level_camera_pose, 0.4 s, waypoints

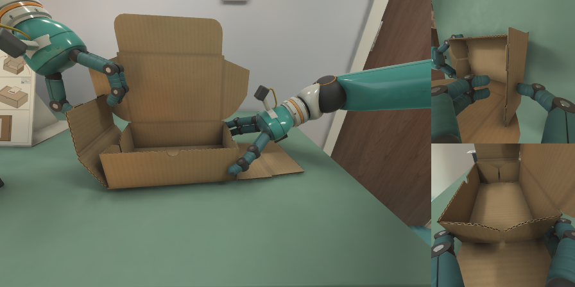R 22 186 331, -88 47 -9, -11 0 99, 126, tips 0 -84 139, 12 79 142, -12 78 143. L -203 96 309, 46 89 2, -88 46 -9, 40, tips 0 29 130, 12 -28 130, -12 -28 130. Base. Head -7 28. Camera 219, 0 47 88, 100 0 0
R505547333412547491489500599126t500500500i500500500m500500500 L449524327546589502412546491040t500500500i500500500m500500500 B500500500 E500500

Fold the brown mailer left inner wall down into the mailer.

R505547333413548490489501599126t500513506i500489504m500483506 L446522327546589502411546491036t500498499i500501500m500501500
